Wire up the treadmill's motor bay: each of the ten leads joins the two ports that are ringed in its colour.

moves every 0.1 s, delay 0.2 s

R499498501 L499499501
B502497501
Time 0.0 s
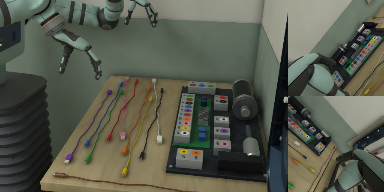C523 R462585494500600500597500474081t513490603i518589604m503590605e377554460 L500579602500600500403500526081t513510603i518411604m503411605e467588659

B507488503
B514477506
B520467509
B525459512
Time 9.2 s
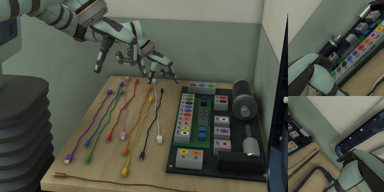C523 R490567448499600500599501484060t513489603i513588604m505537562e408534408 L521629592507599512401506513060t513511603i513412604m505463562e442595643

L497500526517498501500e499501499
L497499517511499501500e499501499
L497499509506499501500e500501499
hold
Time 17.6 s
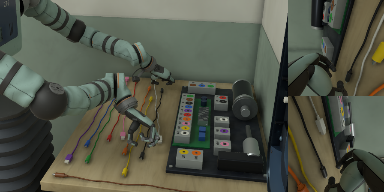C523 R502650507490578438599500484015t514520591i514559592m505536562e445596478 L522650630505578562400500508016t514480591i514441592m505463562e436600643

R499509499 L498509498
R498506499 L498506499
R498503499 L498503499
R499501500500500500500
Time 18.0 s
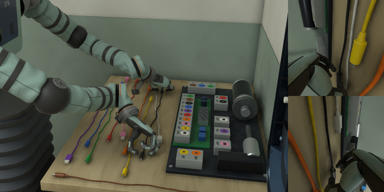C523 R502655507489572431599500485015t514520591i514559592m505536562e444596483 L522655630506572570400500508016t514480591i514440592m505463562e437602640

hold
Li500501499
hold
R499499499t501505500i500495500 Lt501495500i500505500
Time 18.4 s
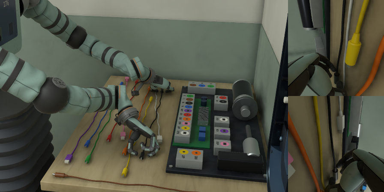C523 R502656507490572431599500485015t513520590i514559592m505536562e444596484 L522656630506572569400500508015t513480590i514441591m505463562e437602640

R499498499 L499497500e503497500
R499497499i501495500 Li500505500e503497501
Ri501495500 Li501505500
Ri501495500 Li501505500
Rt500501500i500495500 L499497499t501498500i501505500
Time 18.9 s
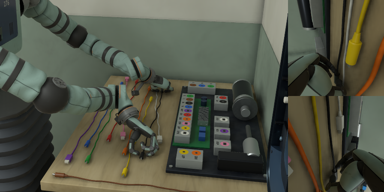C523 R502656507489572431599500485008t514524590i515554592m505536562e444596483 L522656630506572569400500508009t514476591i515446592m505463562e437602641

Rt500502500i500495500 Lt501497500i501505500
Rt500503500i500495500 Li500505500
Rt500504500i501495500 Lt500497500i500505500
Rt501502499i501497498 Lt500497498i500504498
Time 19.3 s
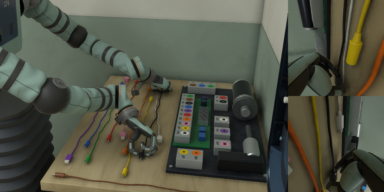C523 R502655507489572431599500485004t514526591i515548592m505536562e444596483 L522655630506572569400500508004t514474591i516452592m505463562e437601641

Rt501509495i502490493m500500498 Lt501489494i502511493m500500498
R498489499502500499500t502516490i503485488m500500497 L498488496499499500500t503482490i504517488m500500497
R498470498505501498500t502518490i504484488e504495480 L497470490496499500500t503481489i503518487
R497460495509502496500t502519489i504482488m500500497e504494473 L495459483491498499500m500500497
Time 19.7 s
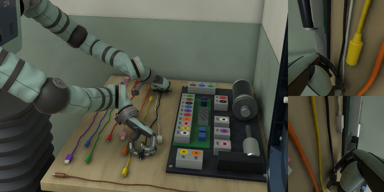C523 R502654508490573432599500485003t515527590i515547592m505536561e444596482 L522654629505572569400500507002t514473590i518453592m505463561e437601641

R496460493513503495500e501497471 L493458475486498498500t503481489m500500497
R496463493515504494500m500500497e498499472 L492461470484497498500
R496466492516504493500i504482487 L492464466483497499500m500500497
R496468492516504493500 L491467463482497499500
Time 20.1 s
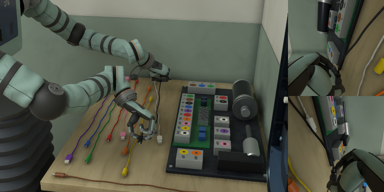C523 R501638506493584447598496480002t514527591i516547592m505536558e444595469 L520637619505584554400504504002t514473591i516453592m505463557e436600643

R496470491516504494500t503519488m500500498 L491469462483497498500e506508487
R496472492516504494500 L491472463483497498500m500500498e507508485
R496474492516504494500 L491475465483497499500e505509484
R496476492516504493500m500501498 L492478470483497499500
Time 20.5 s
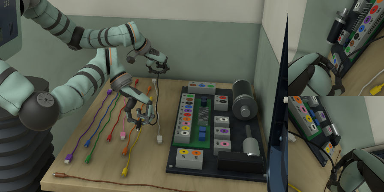C523 R500625504499595470596492474002t515527591i516547592m505537555e441596458 L516625602506595530400507498002t514473591i516453592m505463555e438604637

R496479493515504493500 L493481476483497498500m500499499
R497484495512503495500 L495486484486498498500
R498492498 L497493494
hold
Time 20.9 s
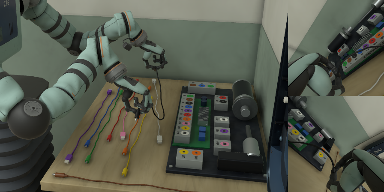C523 R499617502507599492594490467003t515527591i516547592m505537553e438596451 L514617591507599507401508493002t514473591i516453592m505463553e438607633

L499499500
hold
hold
hold
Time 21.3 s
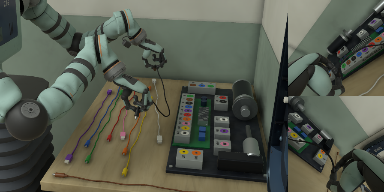C523 R499617502508599492594490466003t515527591i516547592m505537553e438596450 L514617591507600506401508492003t514473591i516453592m505462553e438607632

hold
B499500501
B492500511
B481501528
B472502541
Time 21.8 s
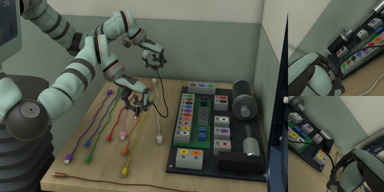C523 R499617502507599492594490467003t515527591i516547592m505537553e438596451 L514617591507600506401508492003t514473591i516453592m505462553e436607633

B471502541
B479501530
B493501514
L509502496500499501500 B510504510
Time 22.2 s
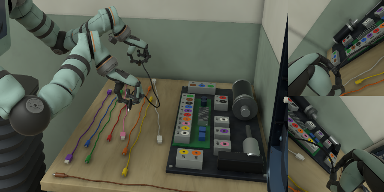C523 R490616518509599493597490477003t515527591i516547592m505537553e436596460 L494616608507600506402509481003t514473591i516453592m505462553e414607641

B528509518
B540513529
B545515534
B543515532
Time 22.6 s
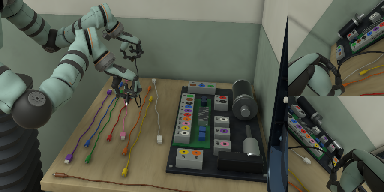C523 R498616525509599494598490482003t515527591i516547592m505537553e451596467 L498616615507600507403508475003t514473591i516453592m505462553e419607646

B534512525
B518507514
hold
L492493493
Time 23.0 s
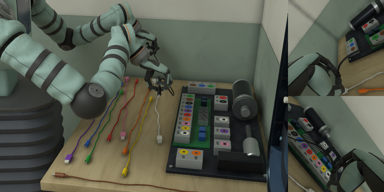C523 R518618544509599494599491491003t515527591i516547592m505537553e470596478 L510618634505600507406507467003t514473591i516453592m505462553e424607654

hold
hold
hold
hold
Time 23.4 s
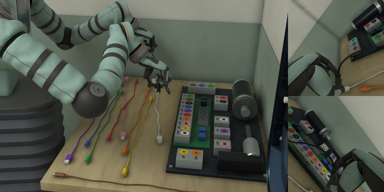C523 R515616542510599495599490491003t515527591i516547592m505537553e470596478 L507616632507600507406509467003t514473591i516453592m505462553e425607654

hold
R496497498
hold
hold
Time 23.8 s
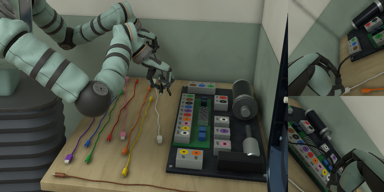C523 R517617543509599494599490491003t515527591i516547592m505537553e470596478 L509617633506600507406508467003t514473591i516453592m505462553e425607654

hold
hold
hold
hold
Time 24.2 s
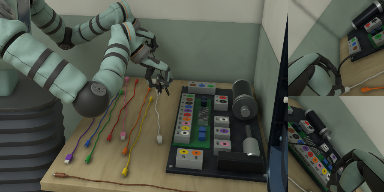C523 R516617543509599494599490491003t515527591i516547592m505537553e470596478 L508617633506600507406508467003t514473591i516453592m505462553e425607654

hold
hold
hold
hold
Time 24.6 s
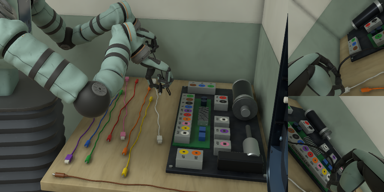C523 R516617543509599494599490491003t515527591i516547592m505537553e470596478 L508617633506600507406508467003t514473591i516453592m505462553e425607654

hold
R502496502508500500500 L501497498497502498500
R505493506515501499500 L503496496495505495500
R509494512518501499500 L505499492494506494500
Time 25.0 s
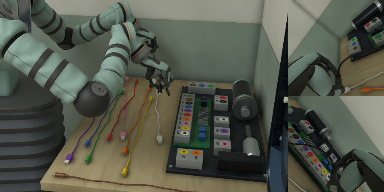C523 R517617543509599496599490491003t515527591i516547592m505537553e470596477 L509617633506600506406508467003t514473591i516453592m505462553e424607654

R514498518519500499500 L508505490494506495500
R519501524519500499500 L512510488494505495500
R522504528518500499500 L514514486494505495500
R524507531519501499500 L513516486494505495500
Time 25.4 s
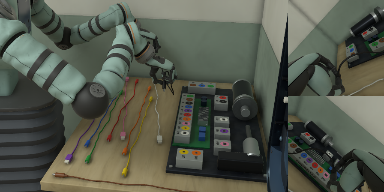C523 R522615551510597522599493488003t515527591i516547592m505537553e470596477 L512618629514599497404513474003t514473591i516453592m505462553e422608654

R524510533519501499500 L513516486494505495500
R524513533519500498500e502501518 L512517486494505495500
R523516532519500498500 L512517487494505494500
R521519529519501499500 L511518488494506494500
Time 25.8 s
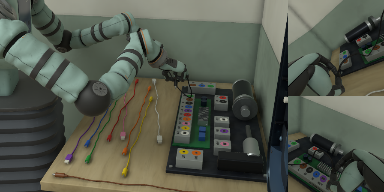C523 R533619566511587548599496485003t515527591i516547592m505537553e470597484 L519626623520597487404517480003t514473591i516453592m505462553e422611651

R519522525518501499500 L510518489494506495500
R515530520515501499500 L507515492494505495500
R511533515511501499500 L504512494494505495500
R505521508 L501506497
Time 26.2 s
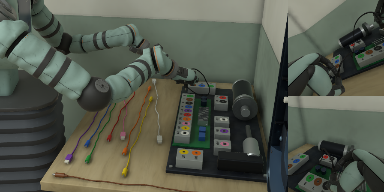C523 R542629579512572569599499484003t515527591i516547592m505537553e469599494 L524634618526594476404523487003t514473591i516453592m505462553e421612649

R500507502502500499500 L499501499499501498500
hold
hold
hold
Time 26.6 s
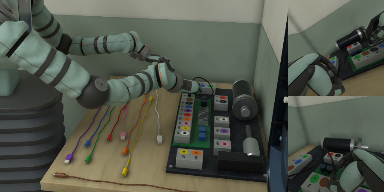C523 R545636582513566574599500483003t515527591i516547592m505537553e468600498 L525637617529591471404527489003t514473591i516453592m505462553e420613650

L517493497496504500500
L535488495492507499500
L542485495490508499500
L542484495490508499500
